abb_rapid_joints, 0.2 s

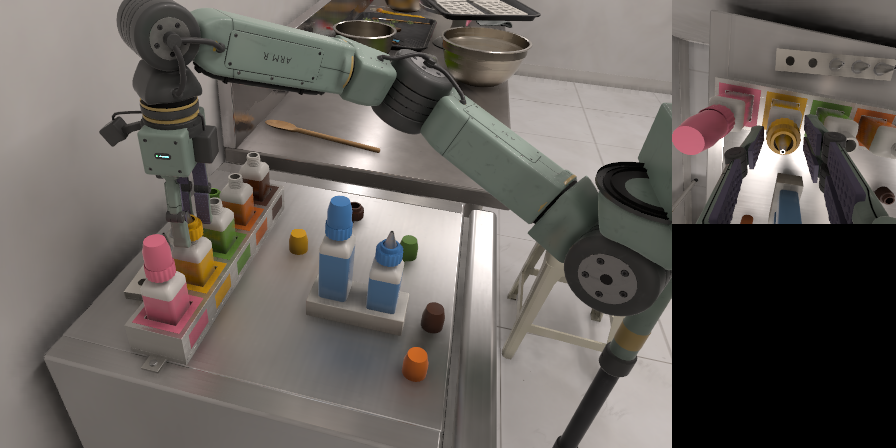R joints 29 109 -76 75 -74 107 39, 781 104 140, 0 0 -100, 19 -98 0, 44. Torso joints 572. Base. Camera 466 581 538, 19 -79 -58, -96 -26 5
MoveAbsJ [29.4,109.5,-76.4,74.6,-74.0,107.5,39.0], vmax, fine, tool0;
g_MoveTo 43.7;
Set_torso [571.5];
Set_base [0.0,0.0,0.0];

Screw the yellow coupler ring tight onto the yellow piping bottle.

MoveAbsJ [29.1,108.2,-74.8,74.5,-75.6,108.8,13.4], vmax, fine, tool0;
Set_base [-0.1,0.1,0.0];
